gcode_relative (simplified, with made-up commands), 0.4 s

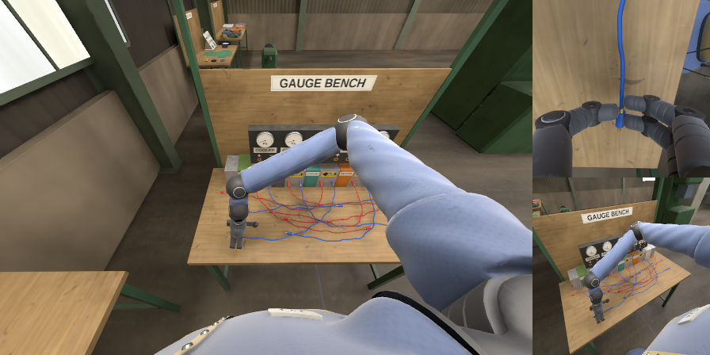R 527 72 45, 3 13 -99, -98 19 -1, 5, tips 0 -14 158, 15 11 159, -15 14 160. Base. Camera 137 -14 883, 67 -9 -74, -14 -99 0

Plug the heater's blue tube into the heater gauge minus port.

G91 G1 X21.2 Y-57.5 Z39.4 A0.6 B-0.1 C-11.1 S0.0
M100 (middle) 0.0 -1.4 0.0
